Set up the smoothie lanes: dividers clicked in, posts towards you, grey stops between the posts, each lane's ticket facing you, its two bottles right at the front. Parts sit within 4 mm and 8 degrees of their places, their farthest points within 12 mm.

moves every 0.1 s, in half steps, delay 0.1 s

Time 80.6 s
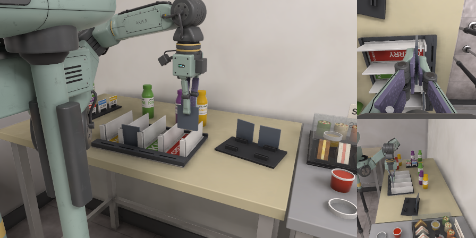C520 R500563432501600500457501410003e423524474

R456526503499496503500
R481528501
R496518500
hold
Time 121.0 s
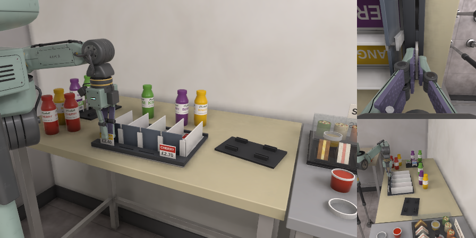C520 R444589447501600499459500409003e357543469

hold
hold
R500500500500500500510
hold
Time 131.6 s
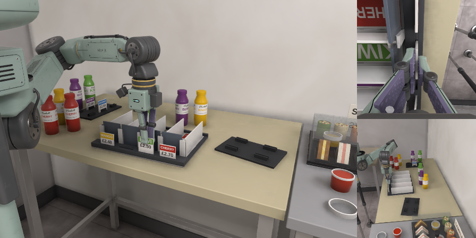C520 R476586432500600500459500409003e400534480

hold
hold
hold
R500500500499500498500
hold
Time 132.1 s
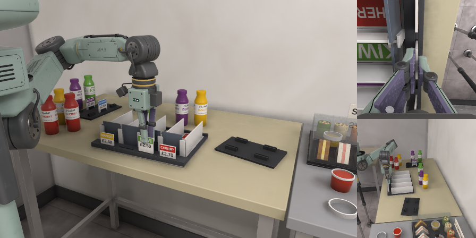C520 R476585432500600500459500409003e400534480

R498502501501502497500
R498508501
R500512500500500500500
R500512500
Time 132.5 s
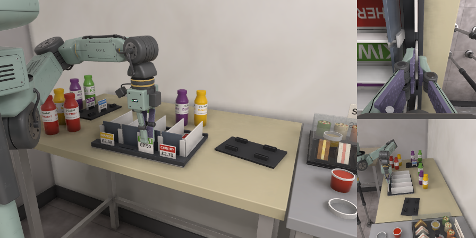C520 R475586432502600501458501409003e399534480

R500510500
R500510500
R500508500
hold
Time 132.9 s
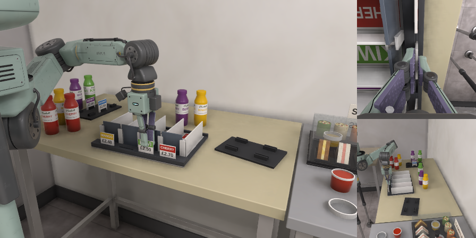C520 R475588432501600500459501409003e399536481

hold
R500500500500500500510
hold
hold
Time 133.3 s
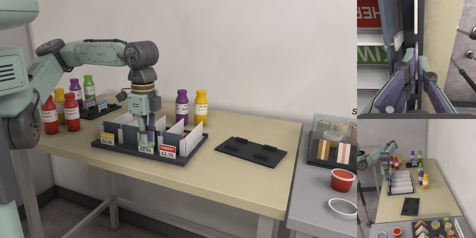C520 R475589432501600500459501409008e399536481

hold
hold
R500482500
R500456500
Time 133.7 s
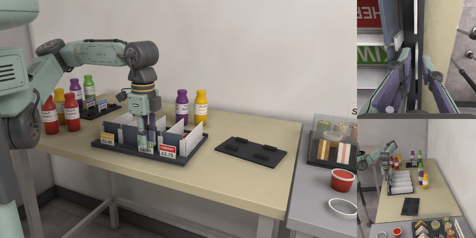C520 R475589432501600500459501409016e399536481

R497424503500498500500e493464488
R495400509500496500500e489454483
R486396523500492500500e478460483
R475406538500486500500e464470485
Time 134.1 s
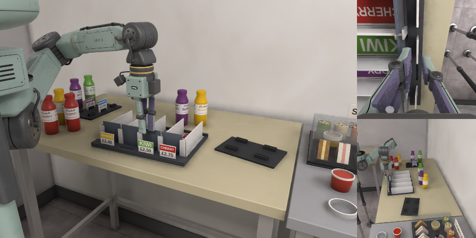C520 R475571434502600501461501408016e396527478

R461436559498476501500e443488487
R448470579498468501500e422506489
R439500594500464500500e414524490
R433512605501460502500e410528487
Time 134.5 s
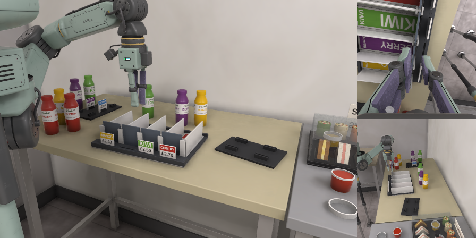C520 R467560445502600500475500403016e386527476

R432516608501458502500e407514473
R429518611501456502500e407494458
R430518609501458502500e421498461
R430516609500458500500e438510469
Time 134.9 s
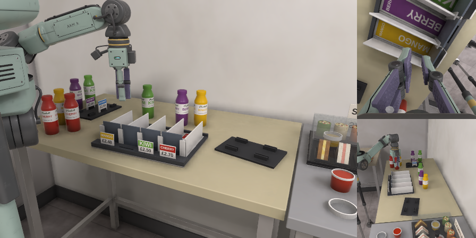C520 R453563467501600500505500400016e366530470

R430516609500458500500e450518477
R430518609501456502500e460516482
R429518611501456502500e470512484
R431518610503456501500e478510488
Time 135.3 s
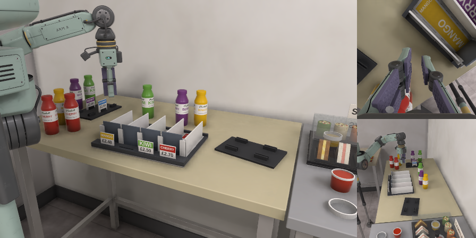C520 R438566490501600499535499406016e355533465

R432518608503458501500e486508493
R432518608503458501500e493508499
R432520608503458501500e502508506
R431522612501456502500e511508511
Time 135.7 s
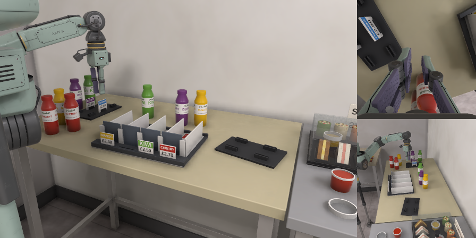C520 R421571516501600499566499425016e352536464

R437522606501460502500e520508518
R438522601503462501500e524508521
R449520581503468501500e519510516
R464518560503476501500e519508514
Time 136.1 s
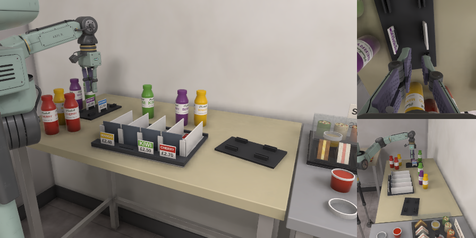C520 R407575537501600499584499446016e356538467

R482514535503486501500
R495506515
hold
hold
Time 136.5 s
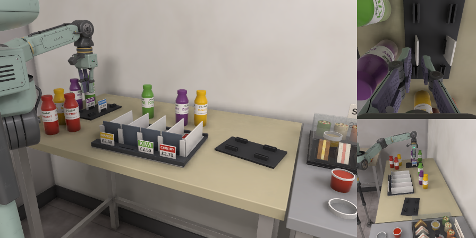C520 R403577543500600499589499454016e358538469

hold
hold
R500522500
R498544501
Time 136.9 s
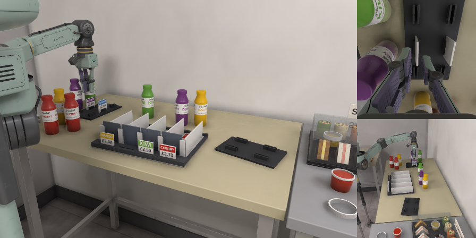C520 R404577543500600500589500454016e358538469

R498554501
R498546501
R499528498e492508497
hold
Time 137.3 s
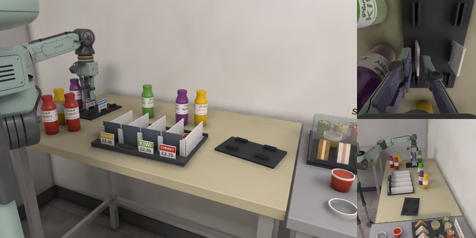C520 R403587543500600500589500453016e356544469

hold
R500498500501500502484
hold
hold
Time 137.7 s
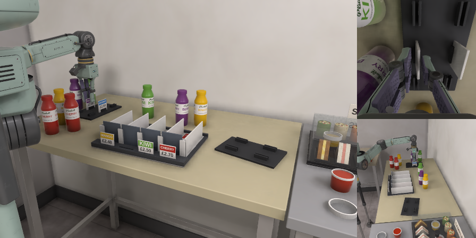C520 R403588543500600500589500454016e355543468

hold
hold
hold
hold
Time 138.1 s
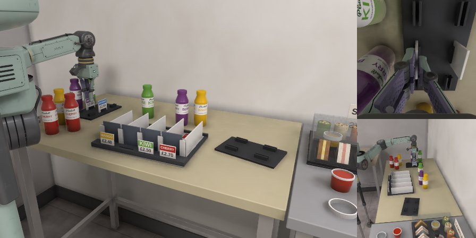C520 R403588543499600500589501454004e355543468

hold
R500498500
R500482500
R500466500
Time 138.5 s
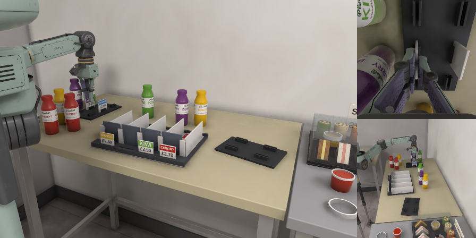C520 R403588543499600500589501454003e355543468

R500472500
R500490500
hold
hold
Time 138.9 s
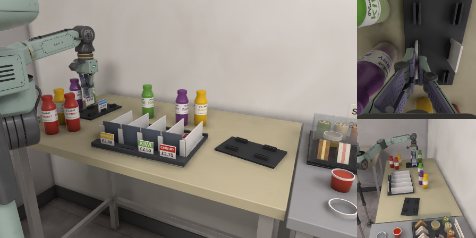C520 R403583543499600500589501454003e356541469

R505478491500504500500
R512456478500510500500
R527440450500522500500e488468481
R542442422500532500500e479468474
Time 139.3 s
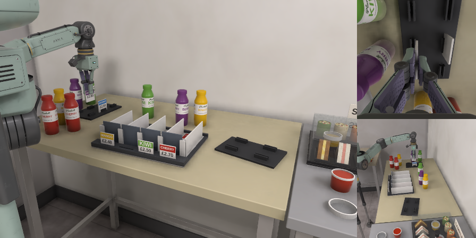C520 R406575538500600501585501447003e355537467

R554452400499542498500e478476477
R559464390497546499500e478486479
R562474386497548499500e482492483
R562482386498548501500e489494489
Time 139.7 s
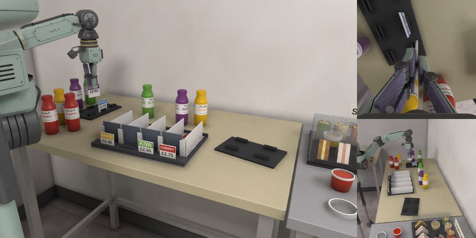C520 R416567519500600501567501426003e351534463

R562488386498548501500e497498497
R565490383496548500500e503500503
R563494384496548500500e512498508
R563496384497550499500e518498512
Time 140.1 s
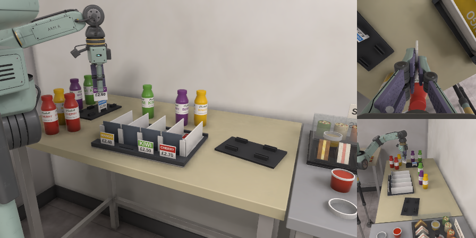C520 R429565495500600501538501407003e350533461

R565494383497550499500e529494518
R566494382497550499500e538492524
R564496386497548499500e547488526
R565496383497548499500e560486530
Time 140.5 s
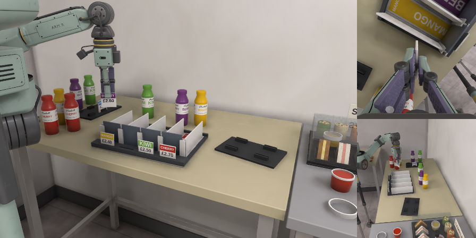C520 R442564471500600501503501400003e356531464

R564496386497548499500e569482530
R558504394497544499500e574484528
R549528409497538499500e567494527
R540554430497530499500e554510526
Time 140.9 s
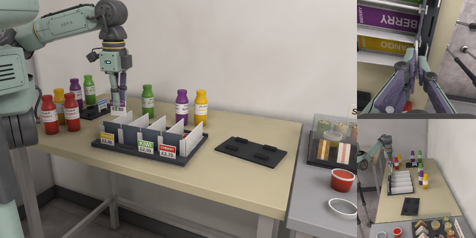C520 R456565446500600501468501405003e372527472

R525576455497518499500e532522521
R514582477497510499500
R507568491
R503544497
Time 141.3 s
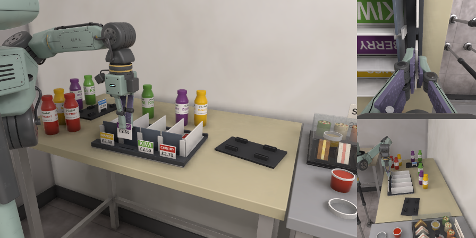C520 R459579440500600500459500409003e377530475

R499522498
hold
R500500500
hold
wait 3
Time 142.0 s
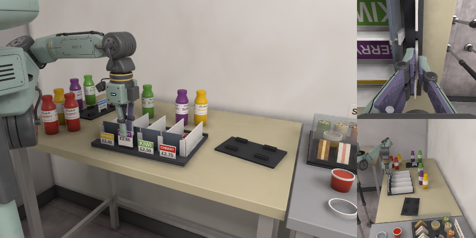C520 R459583440500600500459500409003e377533476

hold
R500502500
R502504499503500501500
R502508499
R500510500
R500512500
